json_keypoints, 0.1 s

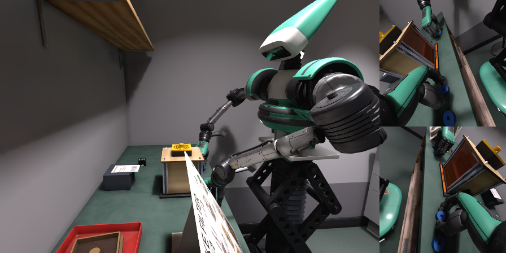R 327 -209 17, -2 -1 -100, 48 87 -2, 20, tips 15 30 124, 24 66 125, 6 65 125, -10 41 64, -21 39 58. L 332 127 17, 0 -1 -100, -25 97 -1, 21, tips 15 -30 124, 23 -66 125, 6 -65 125, -10 -40 64, -21 -39 58. Base. Camera 479 788 450, -8 -98 -21, -100 8 0
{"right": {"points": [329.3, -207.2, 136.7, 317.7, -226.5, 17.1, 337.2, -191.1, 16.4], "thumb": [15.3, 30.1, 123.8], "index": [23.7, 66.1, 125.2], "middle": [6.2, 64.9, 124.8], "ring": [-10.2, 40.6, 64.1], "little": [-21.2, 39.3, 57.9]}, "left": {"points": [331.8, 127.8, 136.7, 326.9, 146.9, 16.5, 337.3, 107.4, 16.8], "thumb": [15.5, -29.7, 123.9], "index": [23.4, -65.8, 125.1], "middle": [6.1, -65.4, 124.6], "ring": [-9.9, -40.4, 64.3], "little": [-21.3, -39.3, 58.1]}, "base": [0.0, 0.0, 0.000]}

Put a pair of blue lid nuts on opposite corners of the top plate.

{"right": {"points": [329.4, -207.2, 149.4, 321.6, -219.6, 29.7, 333.5, -198.0, 29.2], "thumb": [16.3, 43.0, 120.8], "index": [22.6, 57.1, 123.3], "middle": [6.2, 57.9, 122.8], "ring": [-10.2, 40.6, 61.1], "little": [-20.6, 40.2, 56.1]}, "left": {"points": [331.9, 127.8, 144.4, 329.0, 139.2, 24.3, 335.4, 115.0, 24.5], "thumb": [16.5, -42.7, 119.9], "index": [22.4, -57.8, 123.0], "middle": [6.1, -58.4, 122.6], "ring": [-9.9, -40.4, 61.3], "little": [-20.1, -39.3, 56.2]}, "base": [0.1, -0.2, 0.000]}
